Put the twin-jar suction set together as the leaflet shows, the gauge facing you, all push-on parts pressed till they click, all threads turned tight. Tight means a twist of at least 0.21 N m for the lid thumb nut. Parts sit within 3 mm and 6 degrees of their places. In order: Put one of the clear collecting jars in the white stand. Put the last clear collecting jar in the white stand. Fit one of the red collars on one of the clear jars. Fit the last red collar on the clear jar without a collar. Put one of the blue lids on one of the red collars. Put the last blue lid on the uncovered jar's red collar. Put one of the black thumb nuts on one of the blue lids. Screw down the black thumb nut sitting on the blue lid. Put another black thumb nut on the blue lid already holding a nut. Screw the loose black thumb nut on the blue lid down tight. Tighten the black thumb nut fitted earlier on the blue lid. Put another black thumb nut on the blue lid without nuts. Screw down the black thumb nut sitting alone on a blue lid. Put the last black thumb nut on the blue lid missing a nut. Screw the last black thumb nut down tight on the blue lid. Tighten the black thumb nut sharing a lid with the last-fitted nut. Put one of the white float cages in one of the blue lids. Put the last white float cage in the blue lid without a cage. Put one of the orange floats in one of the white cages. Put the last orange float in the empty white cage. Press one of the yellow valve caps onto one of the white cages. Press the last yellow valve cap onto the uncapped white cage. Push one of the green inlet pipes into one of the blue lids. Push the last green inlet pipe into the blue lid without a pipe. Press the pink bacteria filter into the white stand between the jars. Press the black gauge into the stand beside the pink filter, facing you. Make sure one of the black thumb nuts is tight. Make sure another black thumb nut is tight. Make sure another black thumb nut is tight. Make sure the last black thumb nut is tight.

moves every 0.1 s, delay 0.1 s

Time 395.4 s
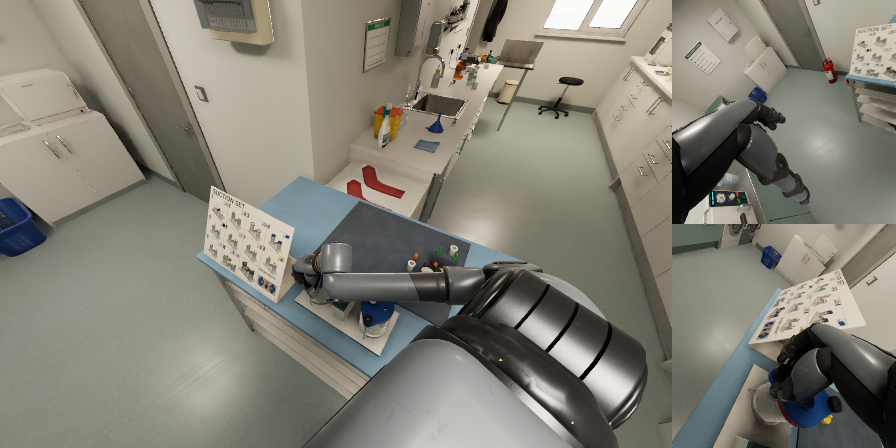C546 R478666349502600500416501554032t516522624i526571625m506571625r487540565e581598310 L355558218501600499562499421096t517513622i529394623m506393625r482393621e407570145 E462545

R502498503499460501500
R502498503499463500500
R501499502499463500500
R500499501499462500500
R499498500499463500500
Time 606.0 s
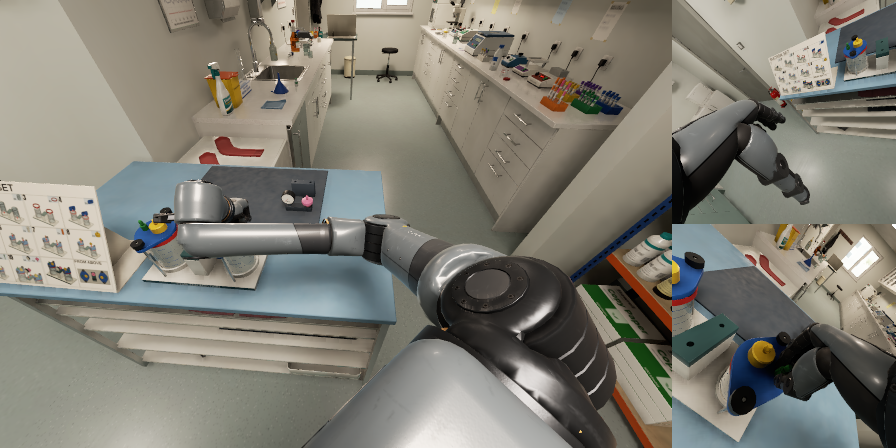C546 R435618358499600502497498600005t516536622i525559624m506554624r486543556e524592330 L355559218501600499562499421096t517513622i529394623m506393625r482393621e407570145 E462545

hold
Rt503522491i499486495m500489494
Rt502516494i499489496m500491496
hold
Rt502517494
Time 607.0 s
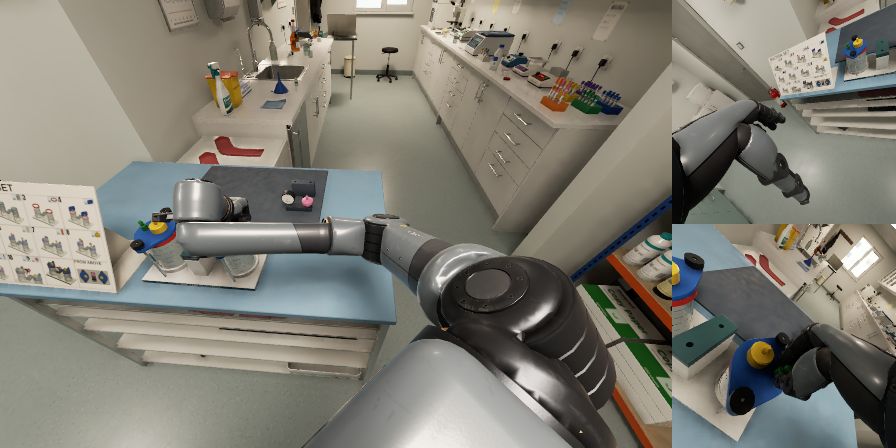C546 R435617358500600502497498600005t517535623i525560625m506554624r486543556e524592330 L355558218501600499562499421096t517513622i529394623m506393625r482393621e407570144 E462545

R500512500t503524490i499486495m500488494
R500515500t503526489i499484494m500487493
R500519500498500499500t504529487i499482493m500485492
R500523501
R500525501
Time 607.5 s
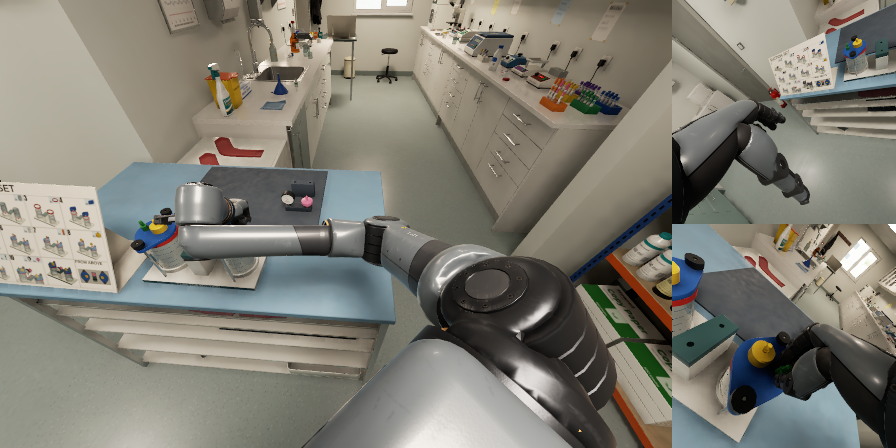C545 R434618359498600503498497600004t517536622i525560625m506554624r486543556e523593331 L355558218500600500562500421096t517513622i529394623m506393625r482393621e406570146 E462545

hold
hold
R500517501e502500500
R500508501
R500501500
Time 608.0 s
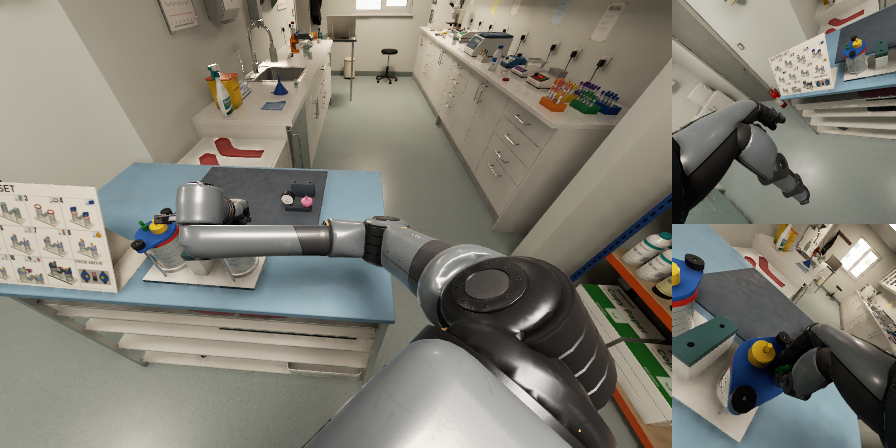C545 R434618359498600503498497600004t517536622i525560625m506554624r486543556e523593331 L355559218500600500562500421096t517513622i529394623m506393625r482393621e406571146 E462545

R500496499
R500495499
Rt504525489i499483493m500487492
Rt503519493i499486495m500490494
Rt503521492m500489494
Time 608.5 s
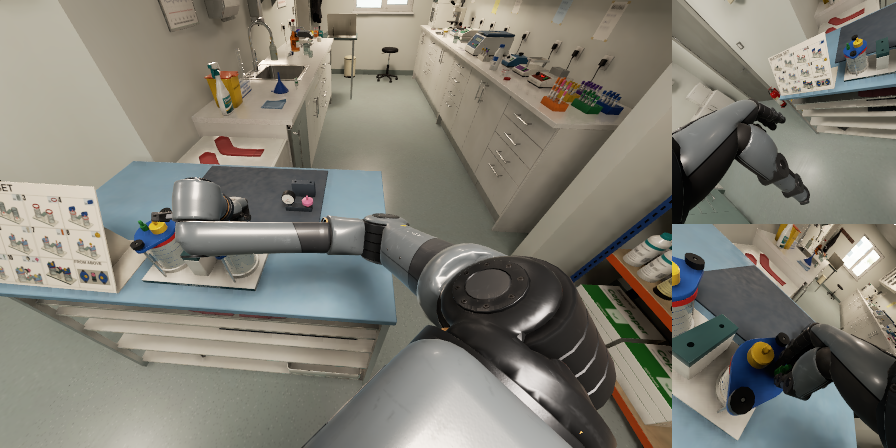C546 R435617358500600502498498600004t517536622i525560625m506554625r486543556e524592330 L355559218501600499562499421096t517513622i529394623m506393625r482393621e407570144 E462545

Rt503527488i499483493m500487492
R500503499t503527488
R500508499t502521491i499486495m500490494
R500511499t503525489i499484494m500488493
R500512499t504528487i499483493m500487492
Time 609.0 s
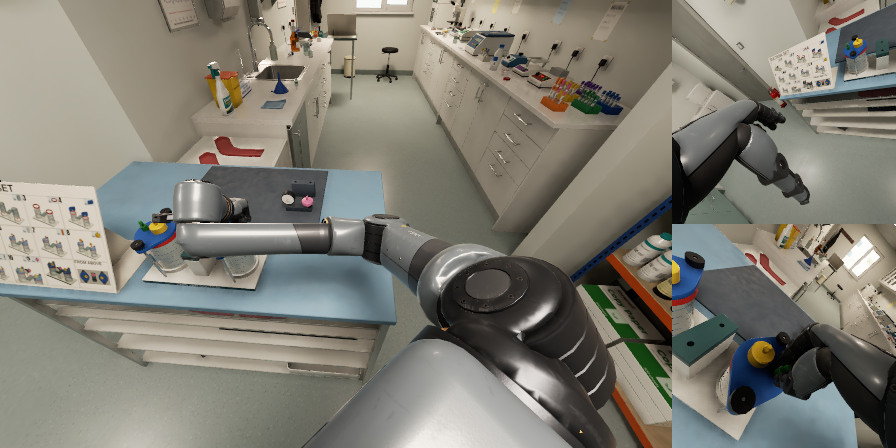C546 R435618358500600502498498600004t517536623i525560625m506554624r486543556e524593330 L355559218501600499562499421096t517513622i529394623m506393625r482393621e407570144 E462545

R500516500t504531485i498481492m500485492
R500521500
R500525500
R500528500m500485491
R500529501
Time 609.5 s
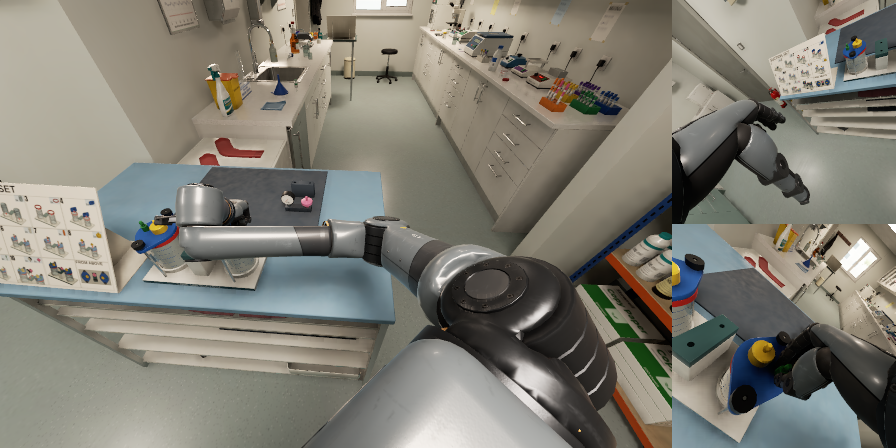C545 R434619359498600504498496600003t517537622i525560625m506554624r486543556e523594331 L355559218500600500562500421096t517513622i529394623m506393625r482393621e406571146 E462545

hold
hold
R500520501
R500510501
R500502500
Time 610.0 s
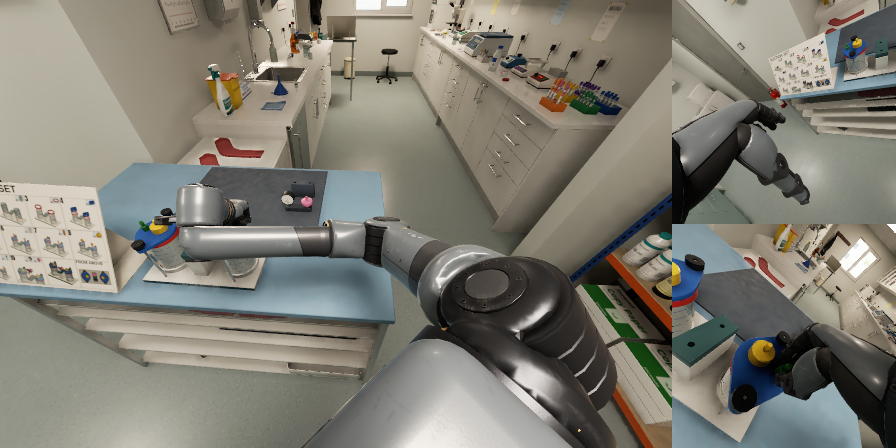C545 R434618359498600504498496600003t517537622i525561625m506553624r486543556e523594331 L355559218500600500562499421096t517513622i529394623m506393625r482393621e406571146 E462545

R500496499e499495503
R500494499
hold
Rt504526488i498481493m500486492
Rt504527487i498480492
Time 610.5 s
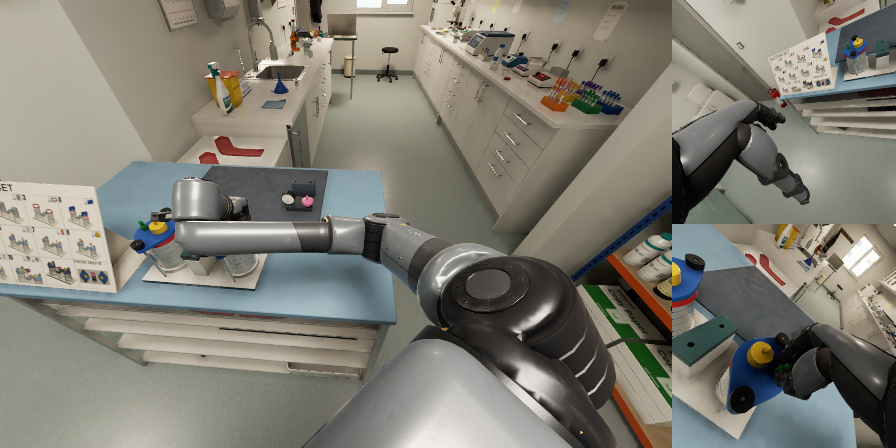C546 R435617358500600502498498600003t517538622i525561625m506553624r486543556e524592330 L355559218501600499562499421096t517513622i529394623m506393625r482393621e407570144 E462545

Rt504529486i498479492
R500501500m500486492
R500502500499500500500
R500503500
R500503501499500500500t502523490i498482493m500490494
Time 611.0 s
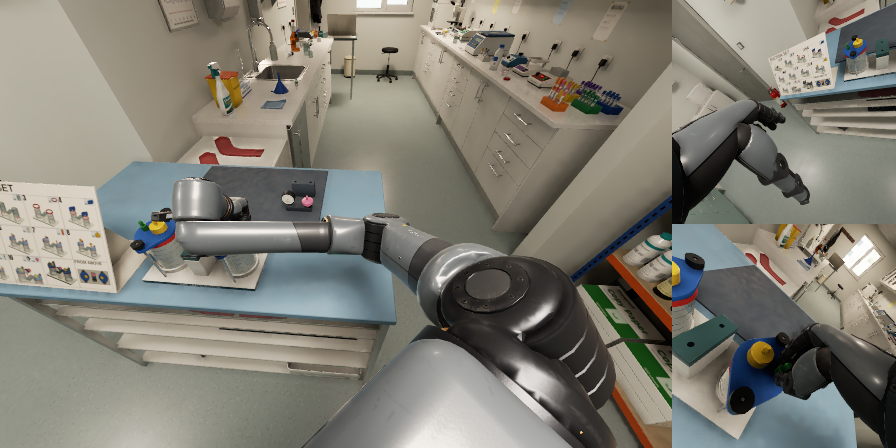C546 R435617358500600501498499600002t517538622i525562625m506552623r486543556e524592330 L355559218501600499562499421096t517513622i529394623m506393625r482393621e407570144 E462545

R500503501t502519492i499483494m500492495
R500500500500500500500t502523490i499482493m500490495
R500499500t503525489i498481493m500490494
hold
hold
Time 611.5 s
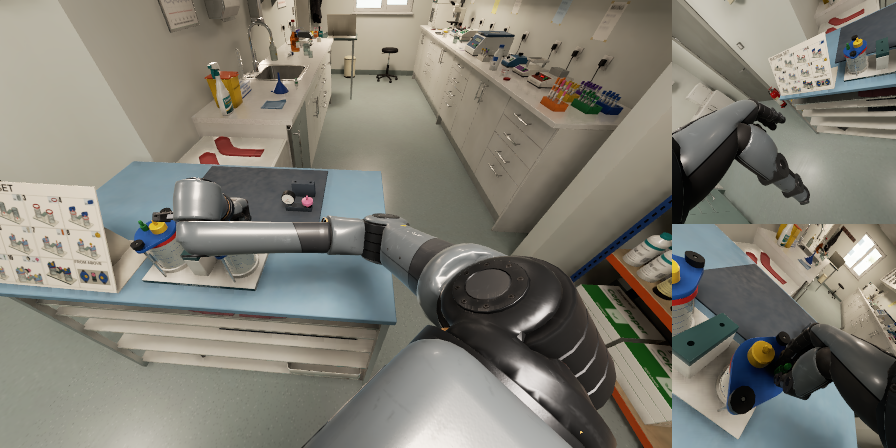C546 R435618358500600501497499600003t517537622i525561625m506552623r486543556e524592330 L355559218501600499562499421096t517513622i529394623m506393625r482393621e407570144 E462545

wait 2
R500500500499500500500t502520492i499485495m500492496
Rt501508497i500494498m500497498
Rt500499500i500501500m500501500
R500499500t500499500i500501500
R500499501t500499500i500502500m500502500
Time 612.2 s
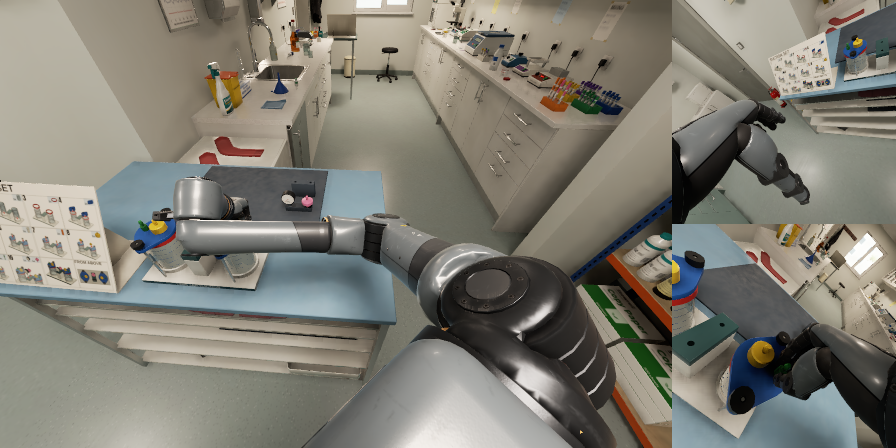C546 R435617358500600500497500600005t518536622i525562625m506553624r486543556e524592330 L355559218501600499562499421096t517513622i529394623m506393625r482393621e407570144 E462545

R500498502t500498500i500502500m500502500
Rt500495500i500504499m500507500r500500501
R500498501t499490500i501507499m500515500r500499505
Rt499492501i500504500m500512501r500497506
Rt499495501i500501500m500508501r500498507
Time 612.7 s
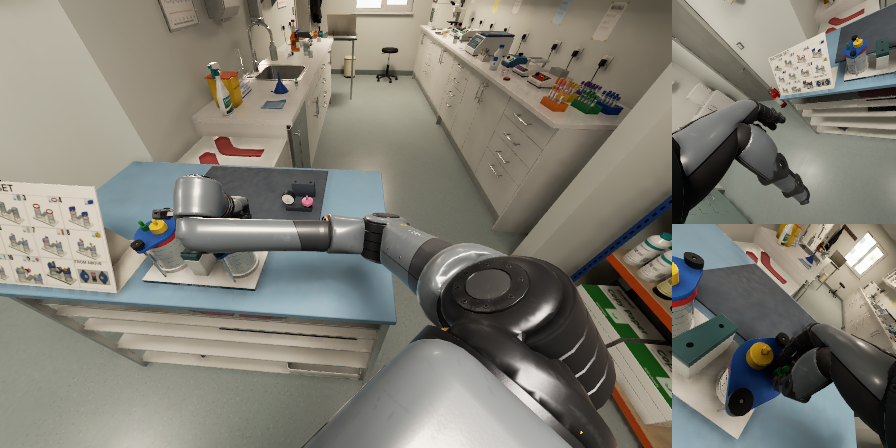C546 R435617359500600500497500600017t517530623i525567625m506560623r486543558e524592331 L355559218501600499562499421096t517513622i529394623m506393625r482393621e407570144 E462545

Rr500499505
Rr500500504
Rt500504500i500496500m500497500r500500503
R500501500t500506500i499494500m500495500
Ri499494500
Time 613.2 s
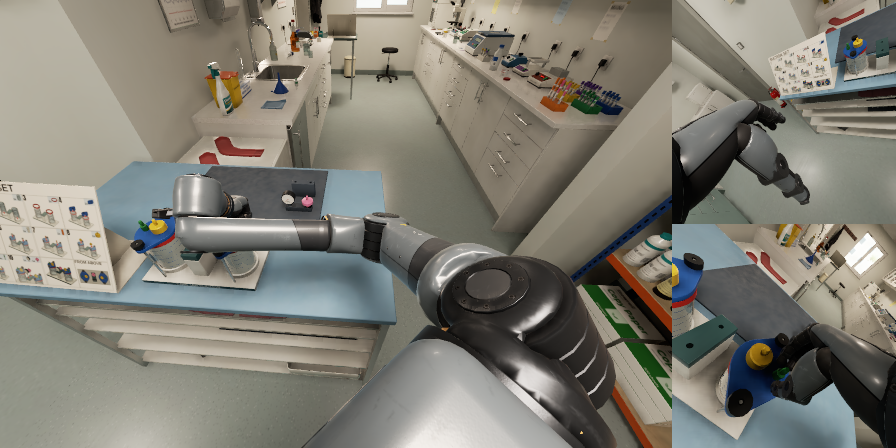C546 R435617359500600500497500600025t516526624i525568625m506568624r487540566e523592331 L355559218501600499562499421096t517513622i529394623m506393625r482393621e407570144 E462545

R500501500t500505500i499494500m500495500
Rt500504500i499494500m500495500
Rt500504500i499494500m500495500
Rt501500500i500498499m500495500
Ri500499499m500495500
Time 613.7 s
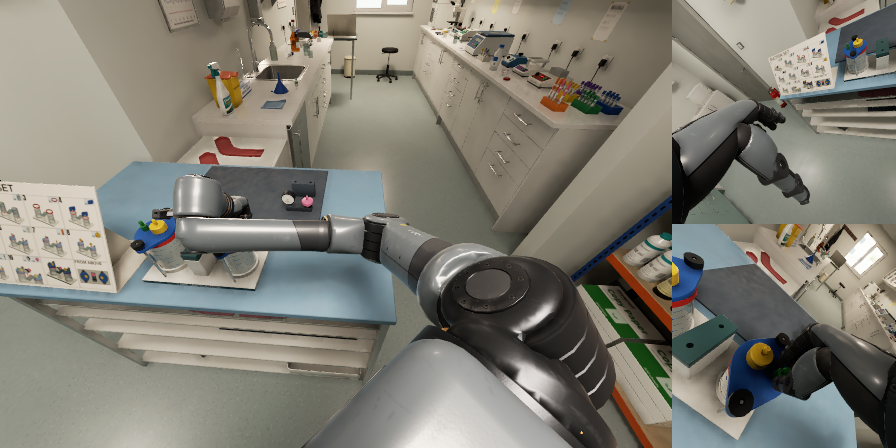C546 R435617359500600500497500600011t516532624i525560626m506559625r487540567e523592331 L355559218501600499562499421096t517513622i529394623m506393625r482393621e407570144 E462545

Rt501500500m500495500
Rm500495500
Rt500507498i500496499m500498499
Rt501517495i499492498m500495497r500500497
Rt501521493i499490496m500494495
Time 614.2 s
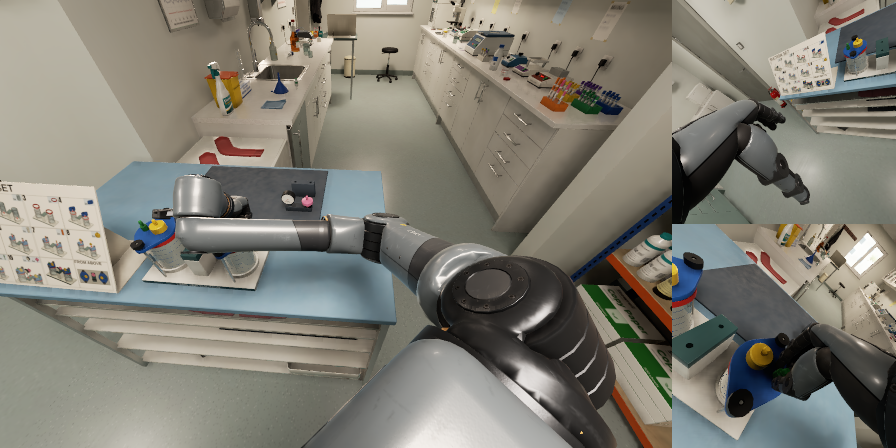C546 R435617359500600500497500600009t517531624i525559625m506554625r487540567e523592330 L355559218501600499562499421096t517513622i529394623m506393625r482393621e407570144 E462545

R500501500i499490496m500492495r500500497
R500504500t502519493i499489496r500500497
R501507500t503519493r500500497
R501510500t503521492i499488495m500491495r500500497
R500514500t503523491i499486495m500490495r500500497
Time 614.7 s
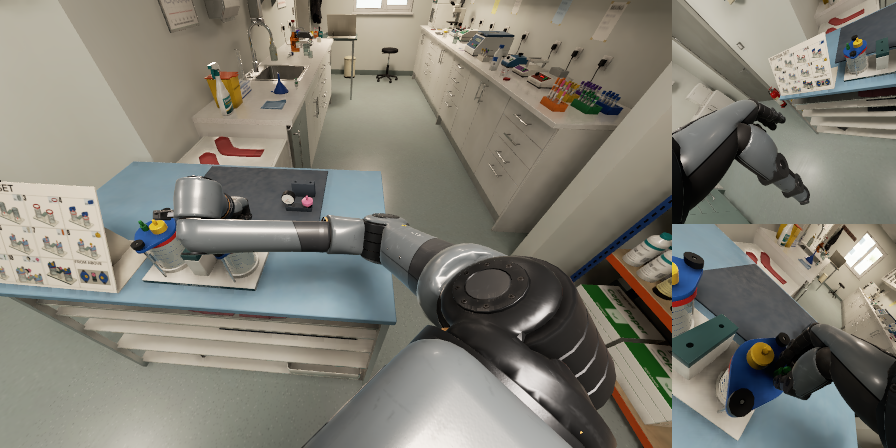C546 R434617359500600500497500600005t516535623i525559625m506555624r487541562e523592331 L355559218501600499562499421096t517513622i529394623m506393625r482393621e407570145 E462545

R500517501t504525489i499485494m500489494
R500519501t504526489r500501497
R500520501499500499500
hold
Rr500501499
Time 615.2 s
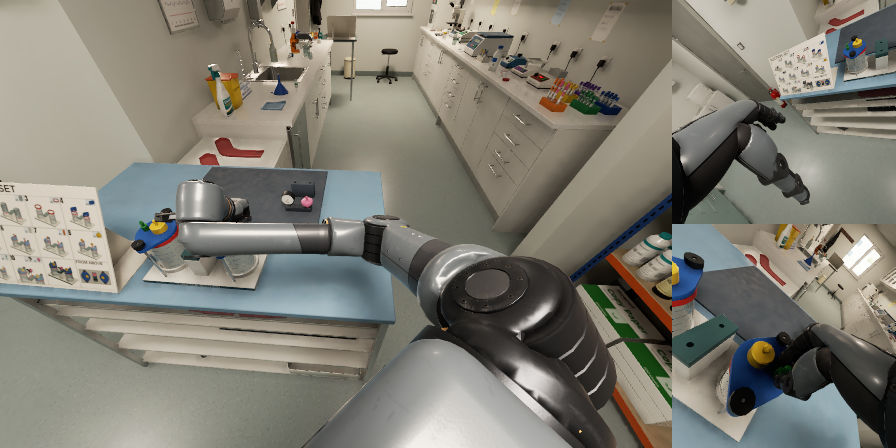C545 R434618360499600502498498600005t517535623i525559624m506554623r487541558e523593331 L355559218500600500562500421096t517513622i529394623m506393625r482393621e406571146 E462545

hold
R500518501
R500512501
R500506502
R500501502
R500497501
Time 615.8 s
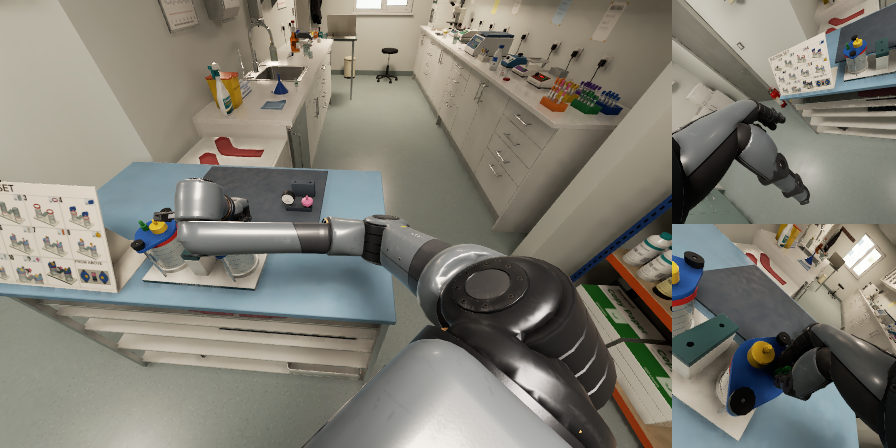C546 R434618359500600501497499600005t517535623i525559624m506554623r487542557e524593331 L355559218501600499562499421096t517513622i529394623m506393625r482393621e407570145 E462545

R500496501
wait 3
R500496501
R500495501
R500494501
R500500500500500500500
hold
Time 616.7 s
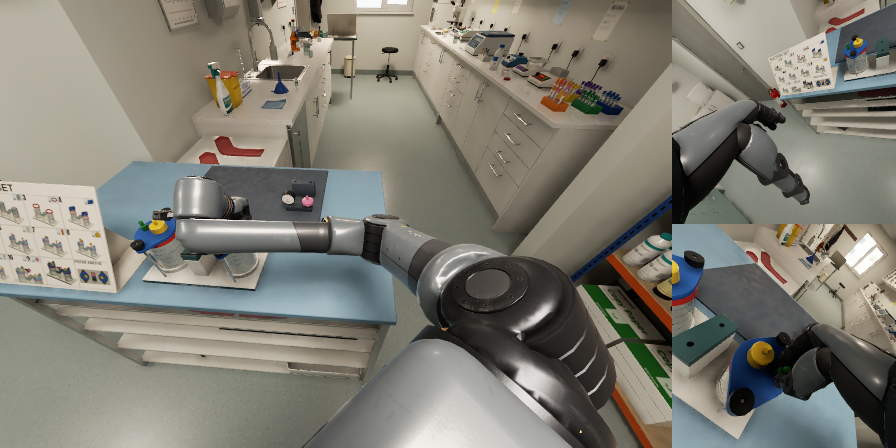C546 R435617358500600500497500600005t517535623i525559624m506554624r487542557e524592330 L355559218501600499562499421096t517513622i529394623m506393625r482393621e407570144 E462545

hold
L500500500
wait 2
Rt503525490i499486495
R501499501500500501500t501512496i499493498m500495498
Rt500499500i500500499m500501500
Ri500501500
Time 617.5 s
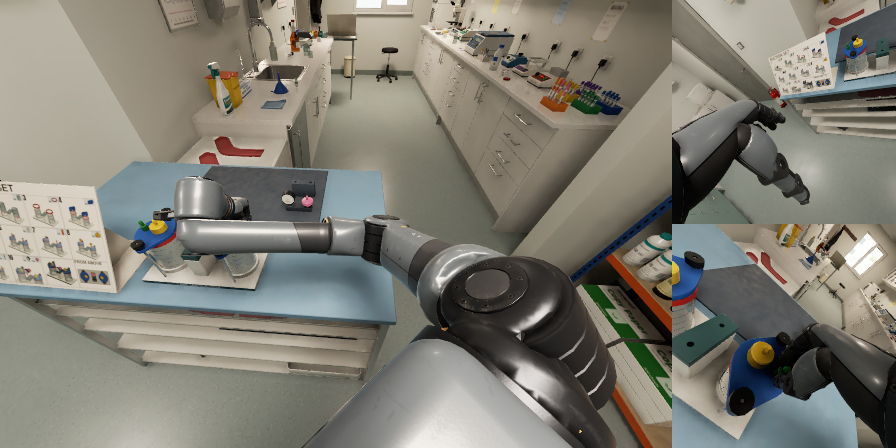C546 R435617358499600500497500600006t517535623i525559625m506554624r487542557e524593330 L355559218501600499562499421096t517513622i529394623m506393625r482393621e407570145 E462545

Rt500499500i500502500m500502500
Rt500499500i500502500m500502500
Rt500498500i500503500m500503500
Rt500491500i501508500m500512500r500499504
Rt500485500i501513500m500517501r500499505
Rt500483500i502517500m500520501r500499505
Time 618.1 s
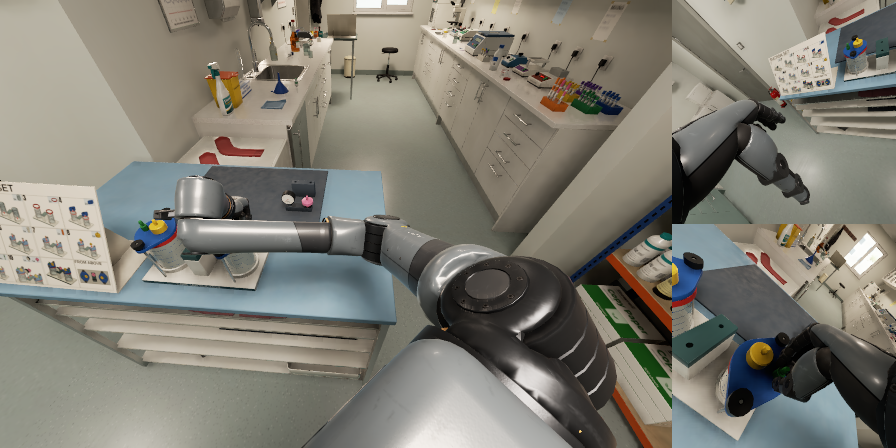C546 R435617359499600500497500600016t517530623i525564625m506560624r487542558e524593330 L355559218501600499562499421096t517513622i529394623m506393625r482393621e407570144 E462545

Rt500485500i501515500m500517500r500499505
Rt500491500m500511500r500499505
hold
hold
hold
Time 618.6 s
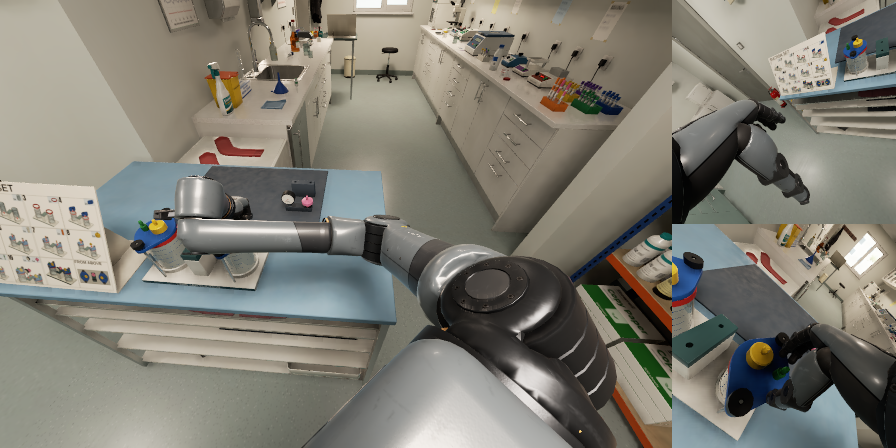C546 R435617359499600500497500600056t517510623i527583625m506583625r487540566e524593330 L355559218501600499562499421096t517513622i529394623m506393625r482393621e407570144 E462545

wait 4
R500499500
R500498500
R500490500
R500479500
R505475508
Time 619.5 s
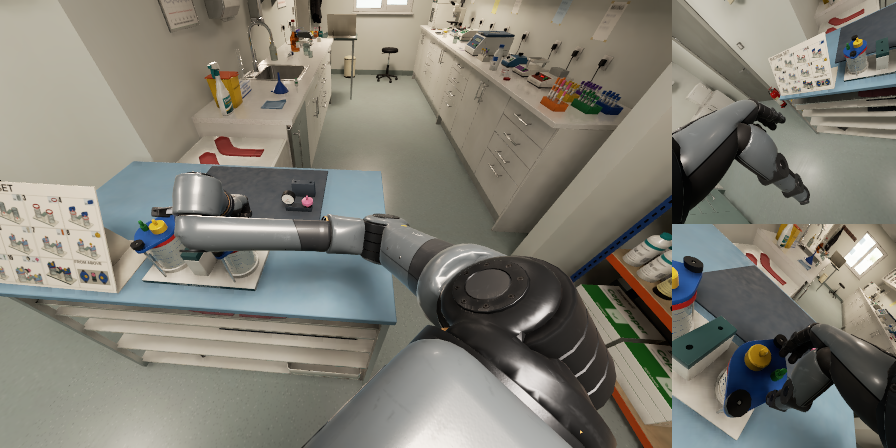C546 R435614359499600500497500600057t517510623i527583625m506583625r487540566e523592330 L355559218501600499562499421096t517513622i529394623m506393625r482393621e407570144 E462545

R512478520500499500500
R520489532500498500500
R526501541500497500500
R528509545500497500500e530494507
R528511546500497500500
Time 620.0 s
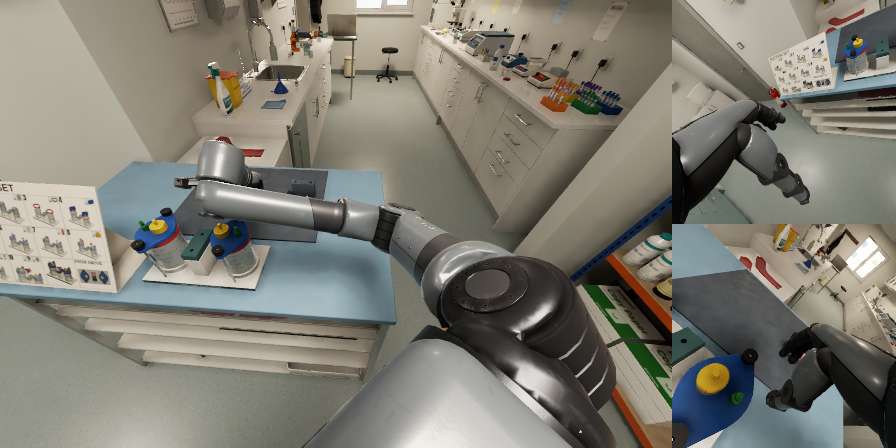C546 R444608374500600500494500600057t517510623i527583625m506583625r487540566e530588334 L355559218501600499562499421096t517513622i529394623m506393625r482393621e407570144 E462545

R528512545500497500500
R527513544500497500500
R527516544501497500500
R527517543501496501500
R527518543500497501500
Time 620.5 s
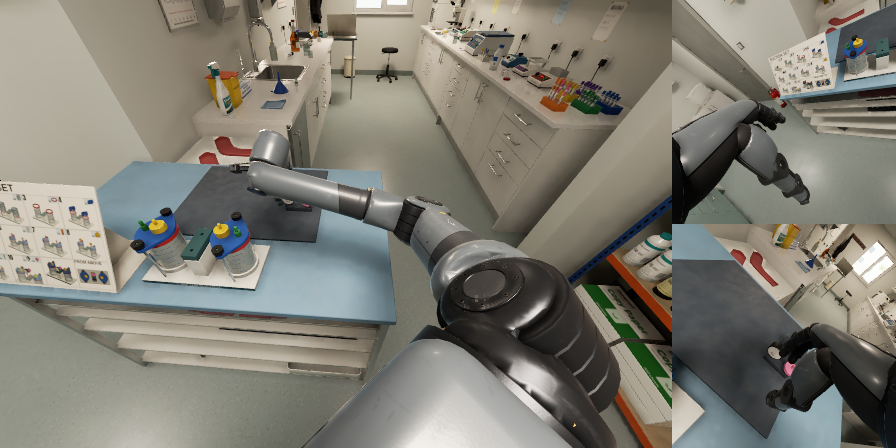C546 R459616398500600500488500599057t517510623i527583625m506583625r487540566e542586335 L355559218501600499562499421096t517513622i529394623m506393625r482393621e407570145 E462545

R527519544500497501500e509494502
R525521542501497500500
R524522539501497500500
R518523530
R511522519501498500500
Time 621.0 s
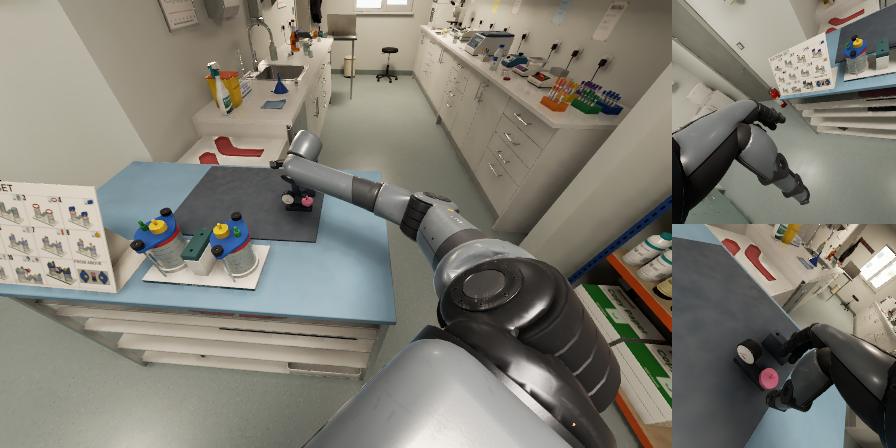C546 R472627421500600499482501598057t517510623i527583625m506583625r487540566e545584336 L355559218501600499562499421096t517513622i529394623m506393625r482393621e407570144 E462545

R505516508
R501507502
hold
hold
hold
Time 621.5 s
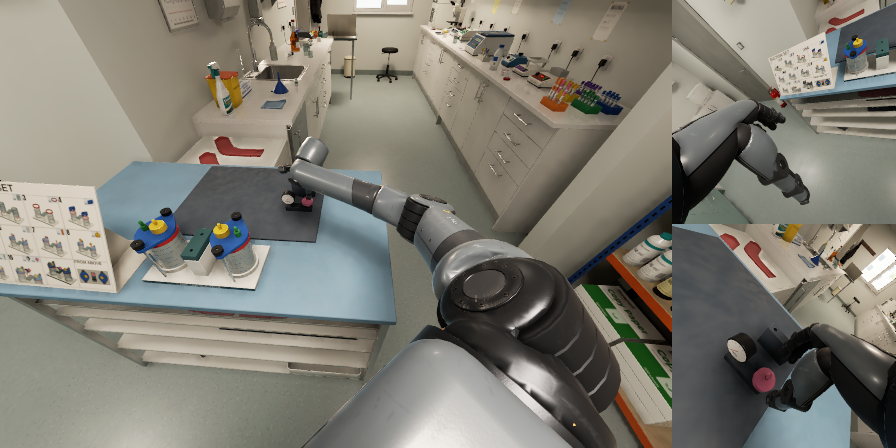C546 R474632424500600500480500598057t517510623i527583625m506583625r487540566e544585336 L355559218501600499562499421096t517513622i529394623m506393625r482393621e407570145 E462545

hold
R497510500
R495520499
R496523499
R498521500
R500517500
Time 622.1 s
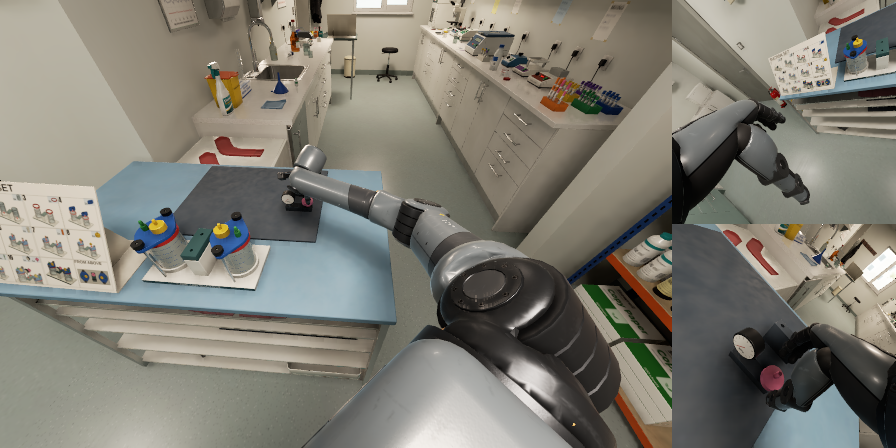C546 R473639424500600500480500598057t517510623i527583625m506583625r487540566e541587335 L355559218501600499562499421096t517513622i529394623m506393625r482393621e407570144 E462545

R500513500
R500507500
hold
hold
Rt500505500i500497500m500497500
Rt500507500i500495500m500495500
